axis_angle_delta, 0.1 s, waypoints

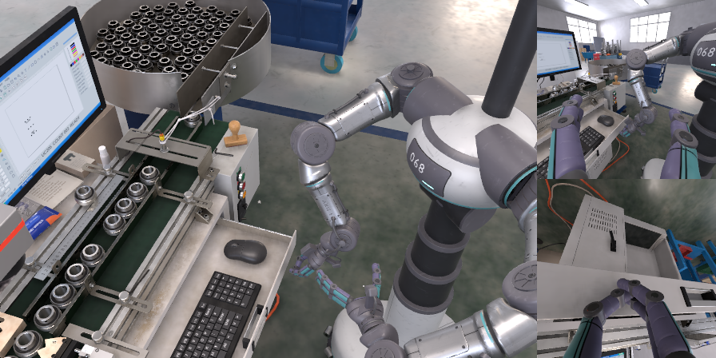R 325 -113 723, 60 -22 -77, 34 94 0, 0, tips 0 4 91, 8 -4 95, -8 -4 95. L 353 115 1036, -20 -98 -7, -98 21 -7, 83, tips 0 50 96, 8 -49 97, -8 -49 97. Camera 675 498 1743, -30 -64 -71, -90 43 -1

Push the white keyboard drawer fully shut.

right position: 0.1 0.0 0.0; thumb: 0.0 -0.7 0.4; index: 0.0 0.6 0.3; middle: 0.0 0.6 0.3
left position: 0.0 0.0 0.0
